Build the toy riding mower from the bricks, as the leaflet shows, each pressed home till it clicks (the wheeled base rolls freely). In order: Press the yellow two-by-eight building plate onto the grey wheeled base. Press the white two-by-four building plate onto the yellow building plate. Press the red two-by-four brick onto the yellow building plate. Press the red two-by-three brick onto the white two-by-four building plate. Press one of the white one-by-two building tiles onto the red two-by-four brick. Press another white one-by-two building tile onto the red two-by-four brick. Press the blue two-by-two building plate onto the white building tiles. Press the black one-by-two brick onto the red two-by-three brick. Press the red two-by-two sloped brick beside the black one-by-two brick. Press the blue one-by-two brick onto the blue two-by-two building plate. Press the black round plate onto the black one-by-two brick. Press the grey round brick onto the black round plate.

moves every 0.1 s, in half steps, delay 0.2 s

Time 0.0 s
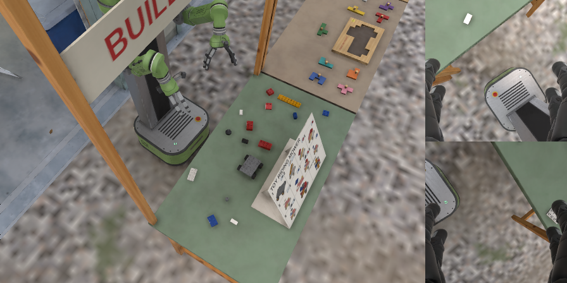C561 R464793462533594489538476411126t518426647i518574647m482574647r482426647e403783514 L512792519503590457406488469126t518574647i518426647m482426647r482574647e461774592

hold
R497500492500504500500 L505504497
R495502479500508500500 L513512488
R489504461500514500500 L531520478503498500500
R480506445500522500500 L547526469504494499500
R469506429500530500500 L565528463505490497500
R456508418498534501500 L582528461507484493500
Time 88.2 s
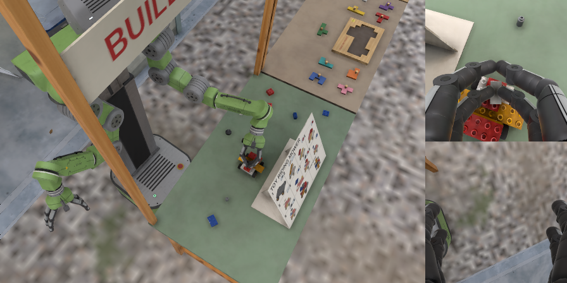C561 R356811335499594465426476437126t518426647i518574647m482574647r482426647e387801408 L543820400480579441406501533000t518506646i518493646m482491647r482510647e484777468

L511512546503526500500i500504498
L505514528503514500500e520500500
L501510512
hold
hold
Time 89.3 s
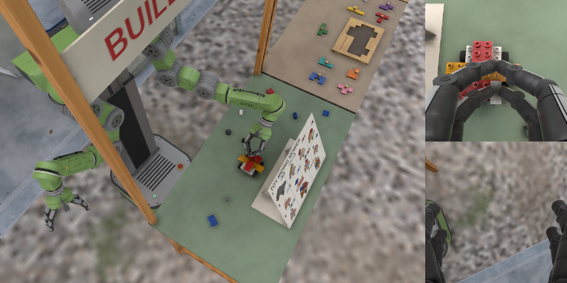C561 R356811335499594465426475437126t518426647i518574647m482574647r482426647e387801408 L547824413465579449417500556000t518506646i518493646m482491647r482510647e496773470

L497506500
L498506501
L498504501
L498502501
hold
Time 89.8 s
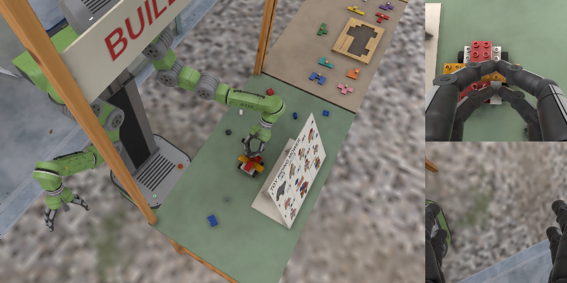C561 R356811335499594465426475437126t518426647i518574647m482574647r482426647e387801408 L546825413464579450418500557000t518506646i518493646m482491647r482510647e496773469

hold
hold
L498500501i500503499
L498502501
hold
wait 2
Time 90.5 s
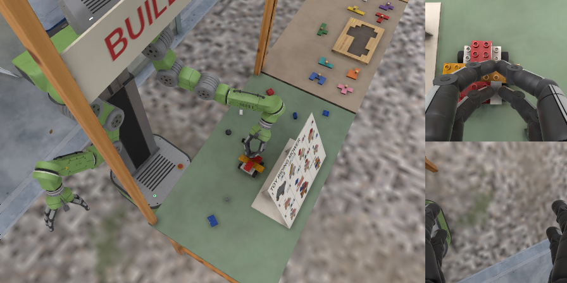C561 R356811335499594465426475437126t518426647i518574647m482574647r482426647e387801408 L546826413464579450418500557000t518506646i518493646m482491647r482510647e496773469

L497508500
L497516500
L498518501
L498516501
L497516502
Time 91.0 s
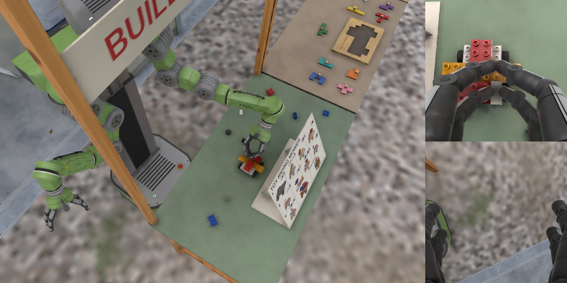C561 R356811335499594465426476437126t518426647i518574647m482574647r482426647e387801408 L546827412465579450418500557000t518506646i518493646m482492646r482510647e496773469

hold
hold
hold
L496510501
L496506501i500504498
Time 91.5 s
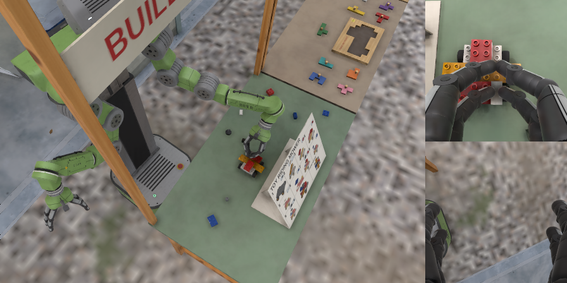C561 R356811336499594465426476437126t518426647i518574647m482574647r482426647e387801408 L546827413465579450418500557000t518506646i518493646m482492646r482511646e496774469

L497504500
hold
L497504502
hold
hold
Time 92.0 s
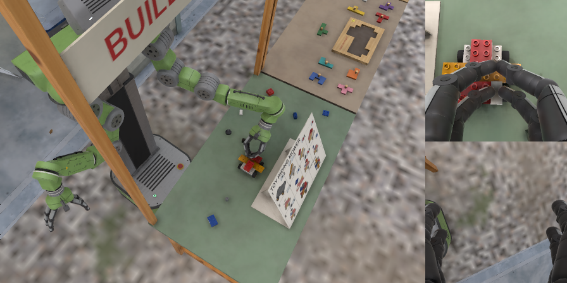C561 R356811335499594465426475437126t518426647i518574647m482574647r482426647e387801408 L546827412465579450418500557000t518506646i518493646m482492646r482510647e496773469

hold
L497502502m500505498
L498500501t500501499i500500499m500502498r500496498
L498500501t500506500i500495500m500498499r500501499
Lt500509500i500492501m500494500r500505500
L498496501t500508501i500492501m500494501
L498492501i500495501m500495501r500505501
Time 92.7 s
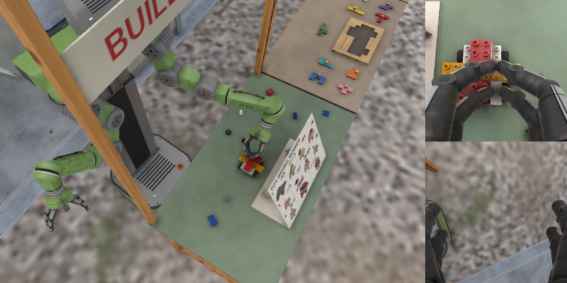C561 R356811335499594465426475437126t518426647i518574647m482574647r482426647e387801408 L546827412464579450418499557000t518508646i518492646m482491646r482510646e496773469

L498484501t500501500i500498500r500502500
L498478501m500499500
L498484501
L498494501
hold
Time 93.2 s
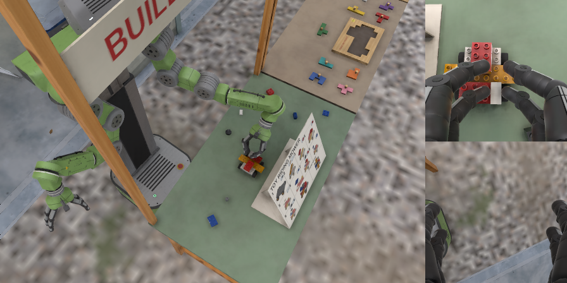C561 R356811335499594465426475437126t518426647i518574647m482574647r482426647e387801408 L546824412465579450418500557014t518515646i518485647m482485647r482515646e496772469

hold
L497490510t500502500i500498500m500498500r500502500
L496482522499496498500
L494482543500490500500
L491486563500486500500
L491494583500482500500
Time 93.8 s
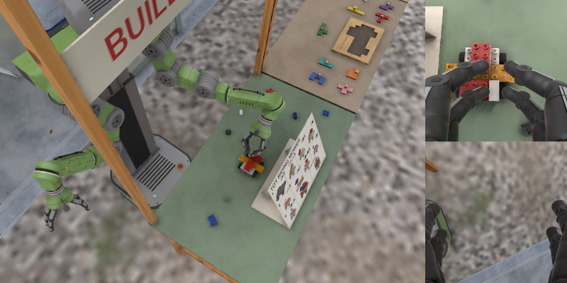C561 R356811335499594465426475437126t518426647i518574647m482574647r482426647e387801408 L546822414465579449417500556017t518516646i518483646m482484647r482516646e494772471

L490500596498480501500
L489506601500478503500
L490510603501478502500e460516541
L489514601501478502500e462516537
L489520601501478502500e465514533
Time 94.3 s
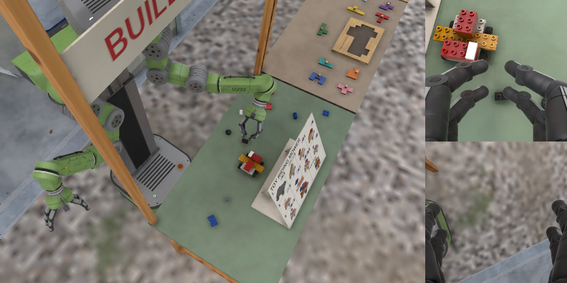C561 R356811336499594465426475437126t518426647i518574647m482574647r482426647e387801408 L544820436475579443409500541018t518517646i518483647m482483647r482517646e483774482

L488522600500478500500e468512531
L488526600500480500500e473514527
L490532599500480500500e478514524
L491538593501480502500e482516523
Re500498500 L492540575501482502500e487520517
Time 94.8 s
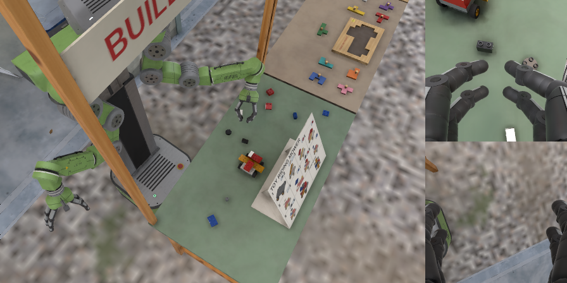C561 R356811335499594465426475437126t518426647i518574647m482574647r482426647e387801408 L542825463487578439402500522018t518517646i518483647m482483647r482517646e474778490

L494540556503488500500
L496536532502494499500
L498526514
L498514504
hold
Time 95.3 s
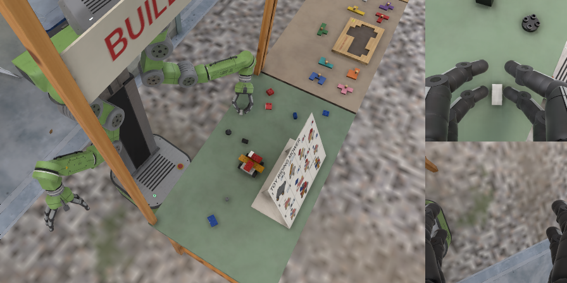C561 R356811336499594465426475437126t518426647i518574647m482574647r482426647e387801408 L540836481495578438400500508018t518517646i518483647m482483647r482517646e471783495

hold
hold
hold
L497508500t500498500i500503500m500503500r500498500
L496514501t500496500i500505500m500505500r500495500
Lm500505500
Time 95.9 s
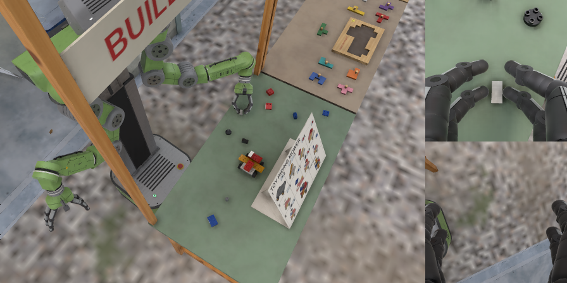C561 R356811336499594465426475437126t518426647i518574647m482574647r482426647e387801408 L540838481495579438400500508018t518517646i518483647m482483647r482517646e471784495

Lt500496500i500505500m500505500r500495500
Lt500496500i500505500m500505500r500495500
Lt500496500i500505500m500505500r500495500
Lt500496500i500505500m500506500r500495500
Lt500496501i500505500m500506500r500494500
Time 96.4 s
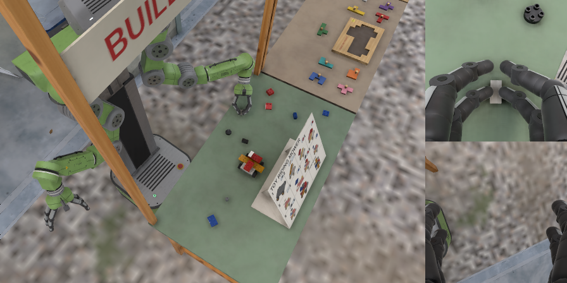C561 R356811336499594465426475437126t518426647i518574647m482574647r482426647e387801408 L540839481495579438400500508005t518511646i518490647m482490647r482511647e470785495

L499502498t500496500i500504500m500502499r500499499
L499504498t500499499i500502499m500505498r500496498
Lt500496497i500508496m500511495r500489495
L497500500t500498498i500505497m500508497r500492497
L497496500
L500494500
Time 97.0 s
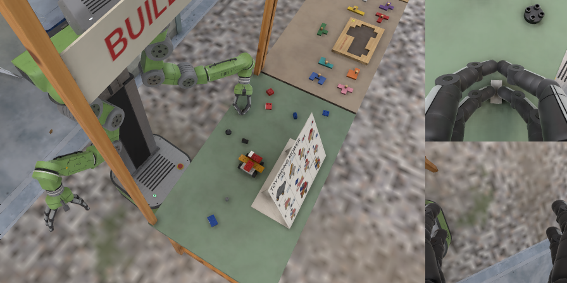C561 R356811336499594465426475437126t518426647i518574647m482574647r482426647e387801408 L540839481495579438400500508000t518507646i518495646m482492647r482510647e471785495

L500490500
L498486501
L497480500
L497476500
L500478500
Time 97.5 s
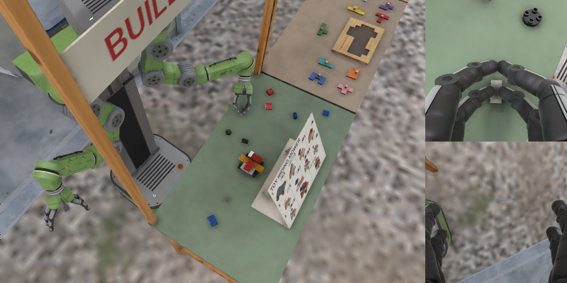C561 R356811336499594465426475437126t518426647i518574647m482574647r482426647e387801408 L540837481495579438400500508000t518508646i518495646m482492648r482510647e470784495

L500484500
hold
hold
hold
L500488493
L504478482500502500500
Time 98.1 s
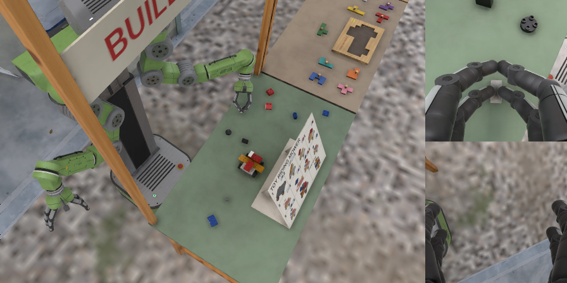C561 R356811336499594465426475437126t518426647i518574647m482574647r482426647e387801408 L540833481495579438400500508000t518508646i518495646m482492648r482510647e470782495

L508472460500508500500
L513472439500512500500
L518472418500516500500
L521472406500520500500
L522476398500522500500
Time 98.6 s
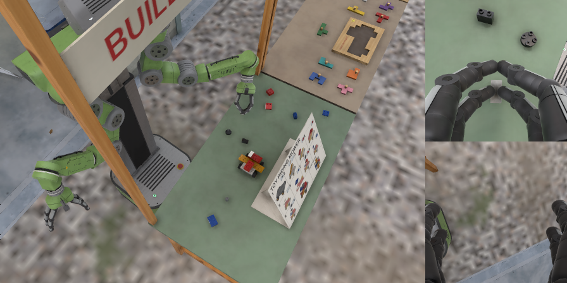C561 R356811336499594465426475437126t518426647i518574647m482574647r482426647e387801408 L542828473492579439401500513000t518508646i518495646m482492648r482510647e472779493

L523480395500522500500
L523482395497520500500
L523484395497520500500
L523488395499520498500
L523490395499522498500
